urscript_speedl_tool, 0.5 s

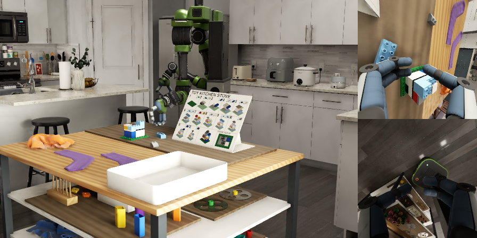R -111 415 3288, 0 100 0, 94 0 35, 21, tips 0 -19 129, 12 18 131, -12 18 131. L -134 443 2352, -27 73 -63, -55 -65 -53, 19, tips 0 19 129, 12 -18 131, -12 -18 131. Base. Camera 1410, 0 18 98, 100 0 0

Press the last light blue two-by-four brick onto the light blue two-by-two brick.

speedl(in_tool([0.000, 0.000, 0.000, 0.00, 0.00, 0.00]), a=5) # right
rq_move(214) # right
set_thumb([0.000, 0.000, 0.000]) # right
set_index([0.000, 0.000, 0.000]) # right
set_middle([0.000, 0.000, 0.000]) # right
speedl(in_tool([0.004, -0.047, -0.009, 0.82, -0.40, 0.51]), a=5) # left
rq_move(216) # left
set_thumb([0.000, 0.000, 0.000]) # left
set_index([0.000, 0.000, 0.000]) # left
set_middle([0.000, 0.000, 0.000]) # left
set_base([0.000, 0.000, 0.000])
